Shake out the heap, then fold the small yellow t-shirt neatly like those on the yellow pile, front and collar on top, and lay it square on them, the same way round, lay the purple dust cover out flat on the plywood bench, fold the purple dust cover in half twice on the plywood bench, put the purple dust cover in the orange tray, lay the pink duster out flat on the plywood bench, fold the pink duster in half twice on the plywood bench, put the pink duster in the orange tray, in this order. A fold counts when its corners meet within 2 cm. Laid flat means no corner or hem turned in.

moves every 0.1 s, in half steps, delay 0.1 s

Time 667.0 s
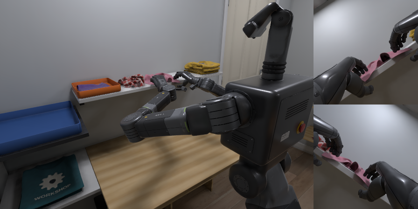C520 R533574543441551563465414537041t515517625i521573625m504574626r487574621l473576609e640608497 L501574524472551581517586452043t515484624i521424626m504426625r488425622l473423609e476586407

R503492495t500505500i500495500m500495500r500495500l500495500 L503492495t500496500i500506500m500505500r500505500l500504500
R505492496t500505500 L503492495t500496500i500505500l500504500
R505492496t500505500i500495500m500495500r500496500l500495500 L503492495t500495500i500506500m500505500r500505500l500505500
R505494496t500505500i500497500r500497500l500497500 L502492497t499495500l500504500
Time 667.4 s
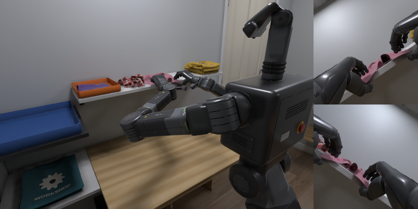C520 R533573543441550563465414537030t515523625i521568626m504569626r487569621l473571609e640607497 L501573523472551581517586452033t516479624i521430626m504431625r488431622l472428609e476585407

R503494495t500505500i500496500m500495500r500496500l500496500 L502492497t499495500i500505500m500505500r500505500l500505500
R502492497t500502500i500499500m500499500r500495500l500495500 L503492495t500495500
R502492497t500506498i500496499m500498499r500493500l500493500 L503494495t500495500i500505500m500505500r500505500l500505500
R503492495t500504500i500496500m500497500r500497500l500497500 L503492495t500495500
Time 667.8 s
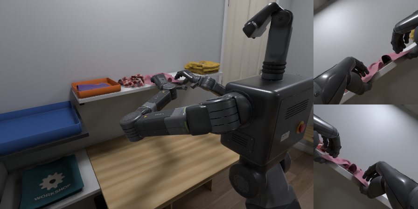C520 R533572542441550563465414537021t515529625i521564626m504564626r487564621l473566609e640607497 L501572523472551581517586452022t515473625i521436626m504436625r488436622l472434609e476585407

R505494496t500504500i500495500m500495500r500495500l500495500 L501494494t500495500i500506500m500505500r500506500l500506500
R505496496i500496500r500495500l500495500 Lt500495500i500506500m500505500r500506500l500506500
R505498496t500504500i500495500m500495500 L503498495t500495500i500506500m500505500r500506500l500506500
R503498495t500504500i500495500m500495500r500495500l500495500 L503498495t500495500i500507500m500505500r500506500l500506500
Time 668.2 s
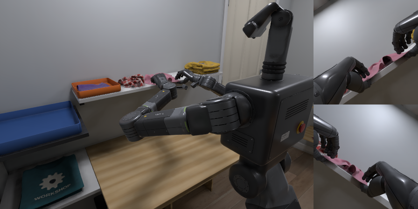C520 R534571542441550563465414537012t515533624i521559625m504560625r487558621l472560609e640607498 L501571522472551581517586452010t515467625i521442626m504442625r488442622l472440609e475584406

Rt500505500i500495500m500495500r500495500l500495500 Lt500495500i500507500m500505500r500506500l500506500
R502498497t500504500i500495500m500495500r500495500l500495500 Lt500495500i500507499m500505500r500506500l500506500
Rt500505500i500495500m500495500r500495500l500495500 Lt500494500i500506499m500506500r500506499l501506500
Rt500505500i500494499m500495500r500495500l500495500 Lt500493499m500506499
